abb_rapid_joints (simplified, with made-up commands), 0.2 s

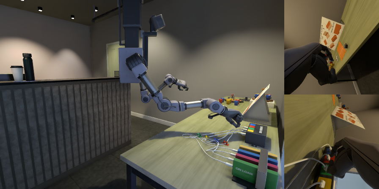R joints 30 -2 68 1 -37 -57, 722 -284 880, 54 -47 -70, 73 68 10, 1, tips 16 34 107, 22 58 108, 5 43 73, -11 40 65, -27 38 59. L joints 5 10 130 0 -74 -37, 513 349 1030, 47 51 -73, -84 51 -18, 15, tips 15 -26 108, 23 -67 109, 5 -44 74, -11 -40 66, -27 -38 60. Torso joints 470. Base. Camera 131 -1193 1239, -5 99 -16, 100 5 0
T_ROB_R: MoveAbsJ [29.9,-1.7,67.6,0.6,-37.5,-57.4], v10, fine, tool0;
T_ROB_R: g_MoveTo 1.4;
T_ROB_R: Set_thumb [16.0,34.2,107.1];
T_ROB_R: Set_index [21.9,57.9,108.3];
T_ROB_R: Set_middle [5.0,43.3,73.4];
T_ROB_R: Set_ring [-11.3,40.2,65.4];
T_ROB_R: Set_little [-27.1,37.6,58.6];
T_ROB_L: MoveAbsJ [5.1,10.4,129.9,0.3,-73.7,-37.2], v10, fine, tool0;
T_ROB_L: g_MoveTo 14.9;
T_ROB_L: Set_thumb [15.3,-25.6,108.5];
T_ROB_L: Set_index [22.7,-67.2,109.4];
T_ROB_L: Set_middle [5.0,-43.7,73.8];
T_ROB_L: Set_ring [-11.3,-39.9,65.9];
T_ROB_L: Set_little [-27.1,-37.7,59.6];
Set_torso [469.6];
Set_base [0.0,0.0,0.0];

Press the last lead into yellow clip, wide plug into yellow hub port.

T_ROB_R: MoveAbsJ [33.6,-3.4,58.9,-5.0,-34.2,-55.6], v200, fine, tool0;
T_ROB_R: g_MoveTo 3.3;
T_ROB_R: Set_thumb [15.8,31.8,108.4];
T_ROB_R: Set_index [22.0,60.7,109.5];
T_ROB_R: Set_middle [5.0,43.3,74.7];
T_ROB_R: Set_ring [-11.3,40.2,66.2];
T_ROB_R: Set_little [-27.1,37.6,59.5];
T_ROB_L: MoveAbsJ [5.0,10.4,130.0,0.4,-73.7,-37.2], v10, fine, tool0;
T_ROB_L: Set_thumb [15.2,-25.6,107.8];
T_ROB_L: Set_index [22.6,-67.3,109.4];
T_ROB_L: Set_middle [5.0,-43.9,73.8];
T_ROB_L: Set_ring [-11.4,-39.8,66.0];
T_ROB_L: Set_little [-27.1,-37.7,59.7];
Set_base [0.2,-0.2,0.0];
